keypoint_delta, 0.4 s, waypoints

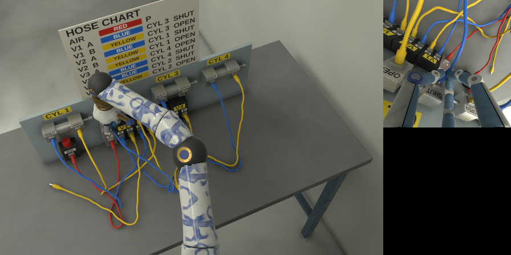R -284 1189 831, -6 99 13, -87 1 -49, 5, tips 0 -13 145, 6 6 144, -5 8 143. Base. Camera 1387, -1 82 57, 100 1 0

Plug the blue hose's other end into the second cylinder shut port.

R503500493495495526483496519t500521487i479485481m519484483 B500500500
